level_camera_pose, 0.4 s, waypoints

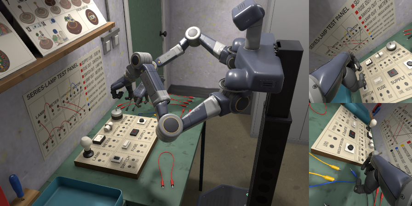R -112 805 1376, -4 100 3, -64 0 -77, 18, tips 17 22 107, 17 68 108, 6 43 74, -10 40 66, -21 39 59. L -174 591 1070, 0 100 0, 95 0 -30, 10, tips 18 -30 106, 18 -65 107, 6 -43 75, -10 -40 66, -22 -39 60. Base. Camera 874, -2 50 87, 100 5 0
R472701594496600503436500423018t500500500i500500500m500500500r500500500l500500500 L456648517500600500595500470010t500500500i500500500m500500500r500500500l500500500 B500500500

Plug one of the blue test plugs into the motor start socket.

R469708595499600501415500447011t500504500i500496500m500501500r500500501l500501501 Lt499501500i500501500r500500499
